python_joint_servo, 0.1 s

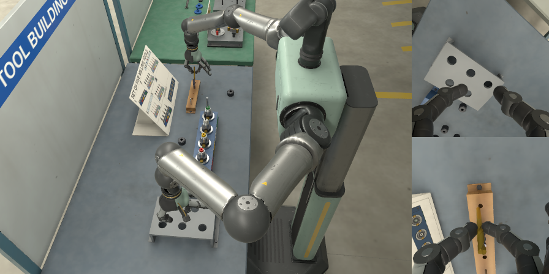R joints 82 54 -124 39 -57 27 -94, 523 -653 116, 1 0 -100, -100 2 -1, 4, tips 0 -12 145, 23 84 142, 0 9 147, -23 90 139. L joints 122 63 -123 118 -79 10 -7, 453 349 315, 1 0 -100, 85 52 1, 32, tips 0 26 145, 23 -103 129, 0 -24 146, -23 -102 129. Torso joints 895. Base. Camera 259 891 1346, 9 -65 -75, -99 -9 -5
right.servo_j([1.428, 0.936, -2.169, 0.681, -0.997, 0.471, -1.637])
right.gripper.move(0.004)
right.move_thumb(0.000, -0.012, 0.145)
right.move_index(0.023, 0.084, 0.142)
right.move_middle(0.000, 0.009, 0.147)
right.move_ring(-0.023, 0.090, 0.139)
left.servo_j([2.125, 1.103, -2.151, 2.059, -1.383, 0.169, -0.119])
left.gripper.move(0.032)
left.move_thumb(0.000, 0.026, 0.145)
left.move_index(0.023, -0.103, 0.129)
left.move_middle(0.000, -0.024, 0.146)
left.move_ring(-0.023, -0.102, 0.129)
torso.move(0.895)
base.move(0.000, 0.000, 0.000)

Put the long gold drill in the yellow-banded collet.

right.servo_j([1.581, 1.025, -2.154, 0.846, -1.116, 0.374, -1.644])
right.gripper.move(0.000)
right.move_thumb(0.000, -0.007, 0.143)
right.move_index(0.023, 0.082, 0.143)
right.move_middle(0.000, 0.001, 0.143)
right.move_ring(-0.023, 0.086, 0.141)
left.move_index(0.023, -0.103, 0.128)
